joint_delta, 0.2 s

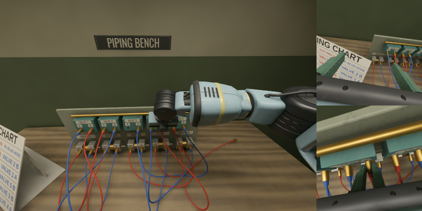R joints 123 17 -98 97 74 -78 81, 548 -16 1069, 48 4 -88, 5 -100 -2, 15. L joints 81 129 -45 124 121 -41 -5, 358 515 1252, 83 -9 -55, -11 -99 0, 110. Torso joints 462. Base. Camera 166 0 1406, 87 0 -49, 0 -100 0

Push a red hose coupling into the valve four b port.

R500500498504489501510486 L498499501499499500501500
